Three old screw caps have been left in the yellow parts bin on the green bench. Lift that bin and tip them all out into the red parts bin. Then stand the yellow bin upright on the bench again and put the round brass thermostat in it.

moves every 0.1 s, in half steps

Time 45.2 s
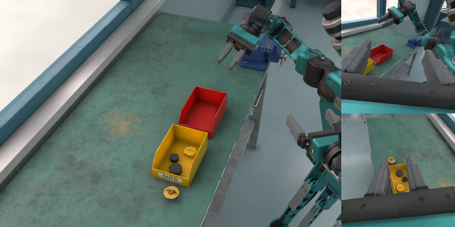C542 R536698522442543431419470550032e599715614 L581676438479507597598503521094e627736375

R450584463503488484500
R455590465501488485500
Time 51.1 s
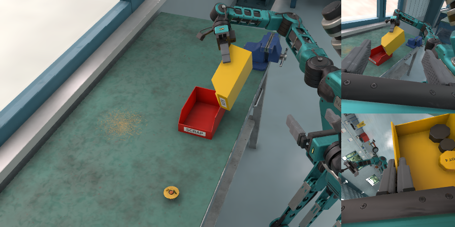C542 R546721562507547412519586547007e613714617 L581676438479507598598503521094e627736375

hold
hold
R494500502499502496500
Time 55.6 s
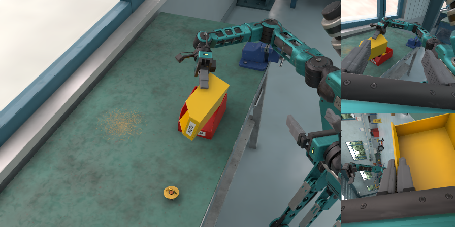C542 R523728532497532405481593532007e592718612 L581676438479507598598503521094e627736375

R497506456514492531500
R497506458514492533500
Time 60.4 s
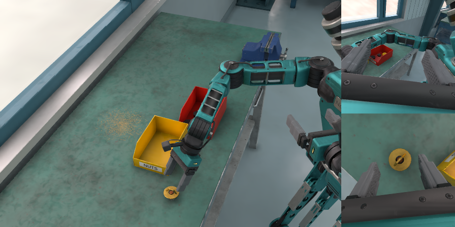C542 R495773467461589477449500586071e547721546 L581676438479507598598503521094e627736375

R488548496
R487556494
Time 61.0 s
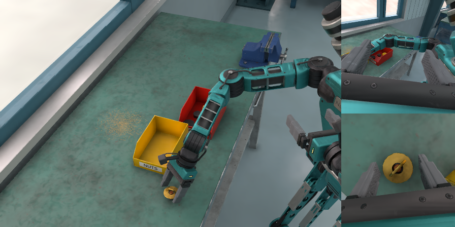C542 R491786465461589477449500586071e548729542 L581676438479507598598503521094e626736375

R497506499500500500460
R500500500500500500460
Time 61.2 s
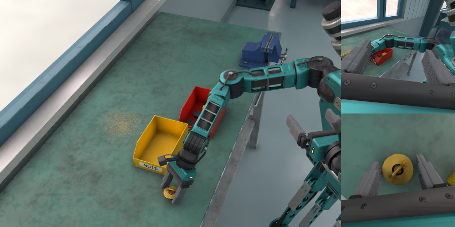C542 R491788465461589477449500586059e548729541 L581676438479507598598503521094e626736375

R501500502500500500460
R500500500500500500490
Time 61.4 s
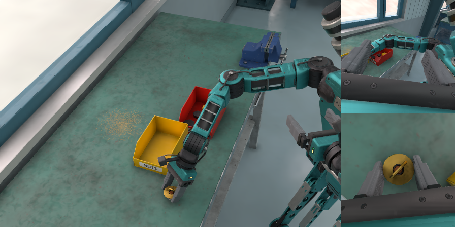C542 R491788465461589477449500586053e548729541 L581676438479507598598503521094e626736375

R500500500500500500490
R500498500500500500490
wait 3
R500500500
hold
hold
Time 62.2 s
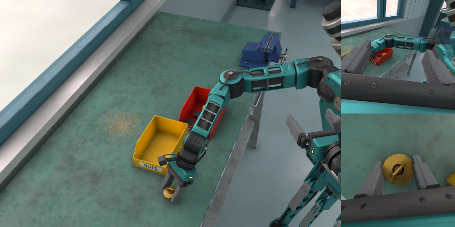C542 R491788465461589477449500586053e548729541 L581676438479507598598503521094e626736375

R500474500
R499448503500502500500
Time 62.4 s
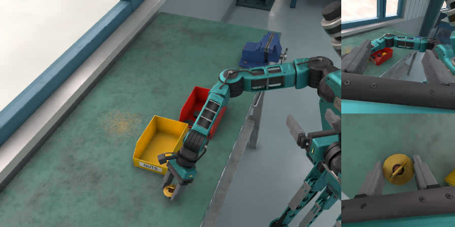C542 R491786465461589477449500586053e548728542 L580676438479507598598503521094e626736375

R493434522500512500500
R487434545500522500500
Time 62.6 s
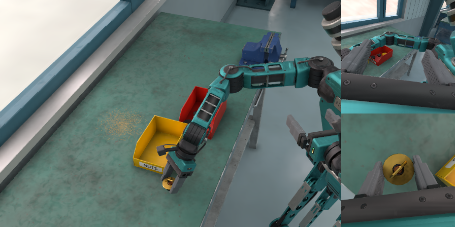C542 R490776469460589480455500589053e548724543 L581676438479507598598503521094e626736375

R479438563500530500500
R476444573500536500500
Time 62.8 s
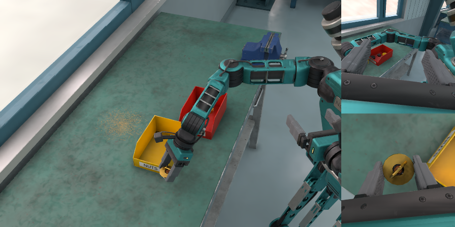C542 R487770476457589485467500594053e548721547 L581676438479507598598503521094e626736375

R477456577500538500500
R477468577500538500500e503478531
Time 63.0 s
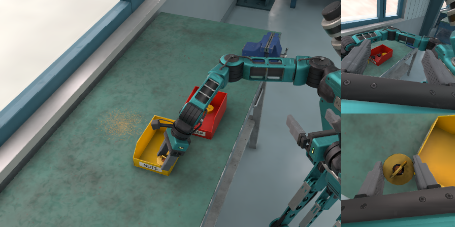C542 R485765485455589491481500598053e548719552 L581676438479507598598503521094e626736375

R477484577500536500500e505484530
R477496577502536499500e506492528
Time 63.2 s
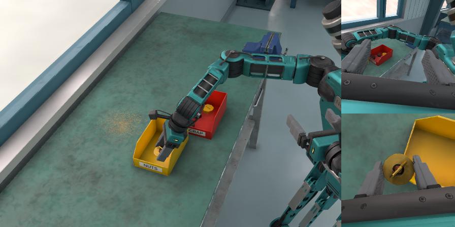C542 R483764491455589496491501600053e549716555 L581676438479507598598503521094e627736375

R477500577502538499500
R477498577500538500500
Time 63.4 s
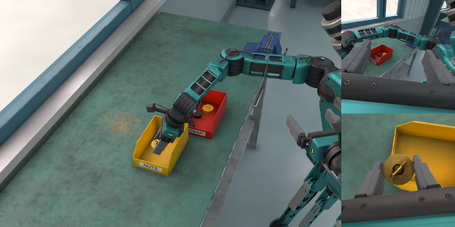C542 R480764502455589504510500600053e549716558 L580676438479507598598503521094e627736375

R478500579500538500500
R479500576500536500500
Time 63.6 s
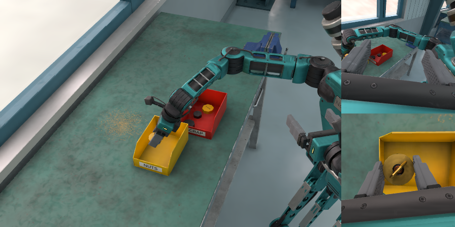C542 R477764511456589511524500597053e550716560 L581676438479507598598503521094e627736375

R481502565500532500500
R486502550502526499500
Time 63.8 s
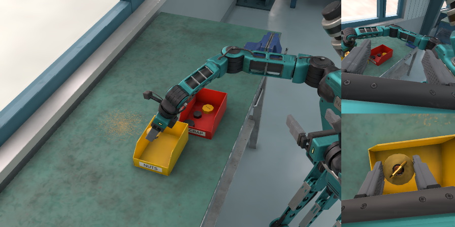C542 R475764518458589516535500594053e550716562 L581676438479507598598503521094e627736375

R493500526503514501500
R498500507
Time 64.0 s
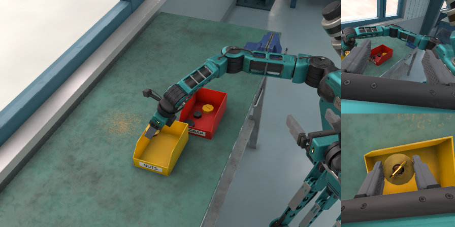C542 R475764520458589518539500592053e550716562 L581676438479507598598503521094e627736375

hold
R500500500
R500502500
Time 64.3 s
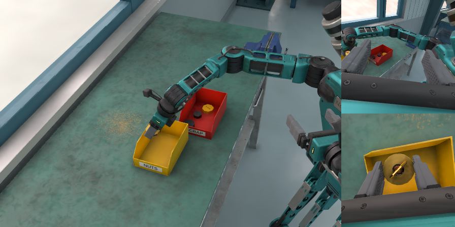C542 R475764520458589518539500592053e550717562 L581676438479507598598503521094e627736375

R500520500
R500544500
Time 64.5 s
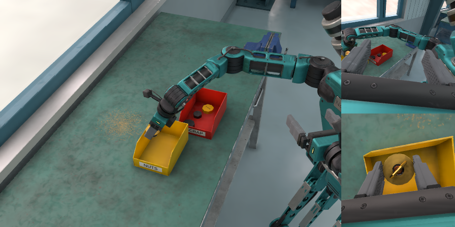C542 R475765520458589518539500592053e550717562 L581676438479507598598503521094e627736375

R501564497
R501574497
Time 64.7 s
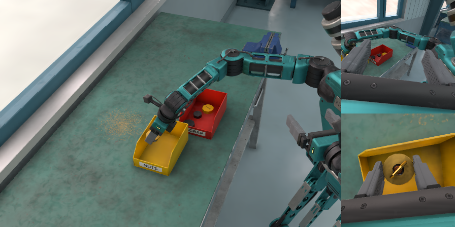C542 R475773520458589518539500592053e550720562 L581676438479507598598503521094e627736375

R499568498
R502554499
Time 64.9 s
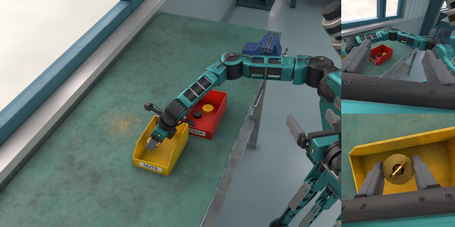C542 R475781519458589518539499592053e550724561 L581676438479507598598503521094e627736375

R502536499
R500520500500500500514
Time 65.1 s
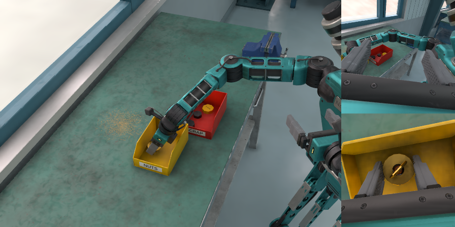C542 R475786519458589518539500592053e550726561 L581676438479507598598503521094e627736375

R500508500
R500504500
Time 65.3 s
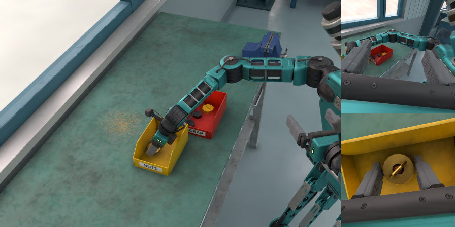C542 R475786519458589518539500592058e550726561 L581676438479507598598503521094e627736375

hold
hold
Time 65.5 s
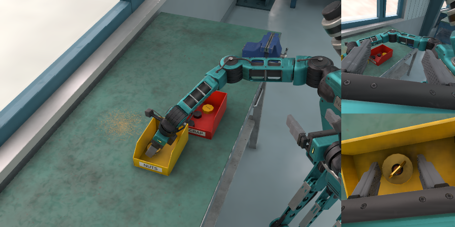C542 R475787519458589518539500592067e550726560 L581676438479507598598503521094e627736375

hold
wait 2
R500478500
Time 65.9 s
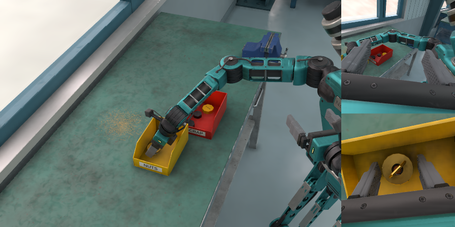C542 R475786519458589518539499592067e550726560 L581676438479507598598503521094e627736375

R502450499
R502426499
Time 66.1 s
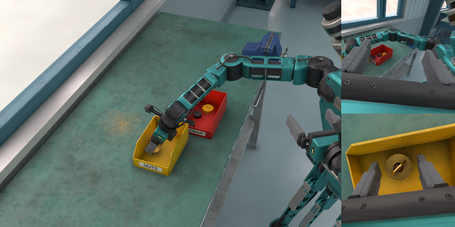C542 R475779519458589518539500592067e550724561 L581676438479507598598503521094e627736375

R504412499e498456507
R509404497
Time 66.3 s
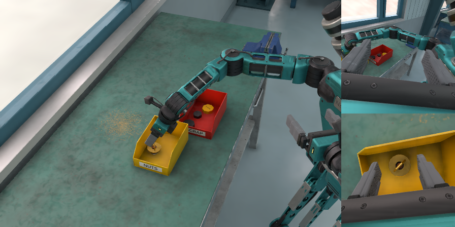C542 R475772519458589518539500592067e550719562 L581676438479507598598503521094e627736375

R515400494
R515414494
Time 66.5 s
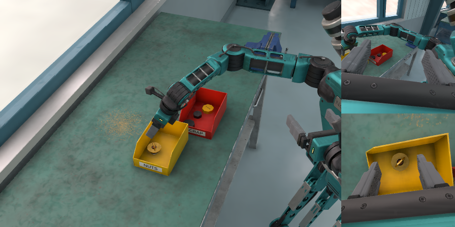C542 R477761519458589518539500592067e550715563 L581676438479507598598503521094e627736375

R511434496
R505464496
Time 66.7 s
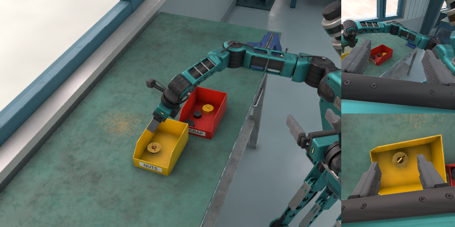C542 R479752518458589518539500592067e551712563 L581676438479507598598503521094e627736375

hold
hold
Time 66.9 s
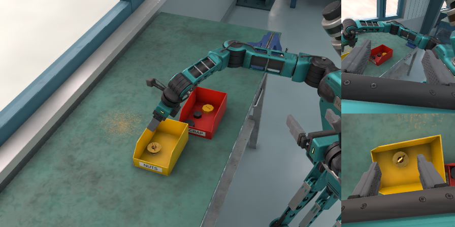C542 R479751518458589518539500592067e551711563 L581676438479507598598503521094e627736375

hold
hold
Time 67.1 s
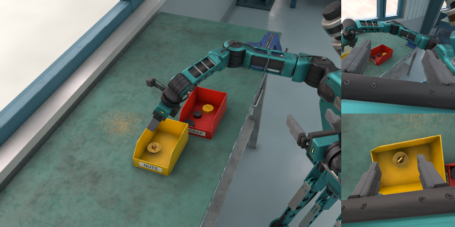C542 R479752518458589518539500592067e551711562 L581676438479507598598503521094e627736375

hold
hold
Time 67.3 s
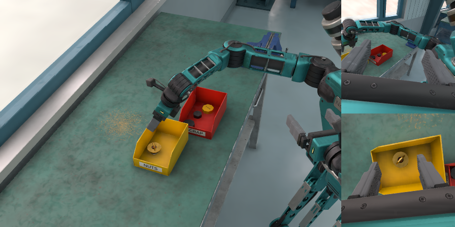C542 R479752518458589518539500592067e551711562 L581676438479507598598503521094e627736375

hold
hold
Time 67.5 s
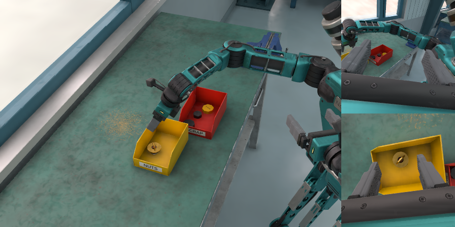C542 R479752518458589518539500592067e551711562 L581676438479507598598503521094e627736375

done
